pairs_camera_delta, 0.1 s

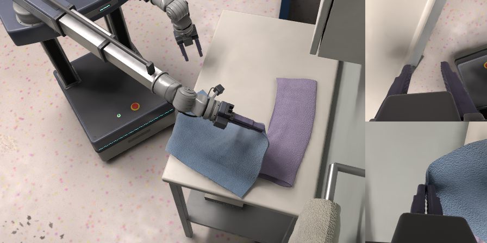R 230 20 1248, 93 36 3, -19 41 89, 3. L 42 -255 1617, 25 53 81, -95 29 10, 46. Camera 2105, -9 -50 -86

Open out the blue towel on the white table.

R: position x=+3 y=+5 z=-2 rotation rx=+0.0 ry=+0.0 rz=+0.2 grip=-3 | L: position x=+1 y=+0 z=-1 rotation rx=-0.3 ry=-0.2 rz=-0.4 grip=-1
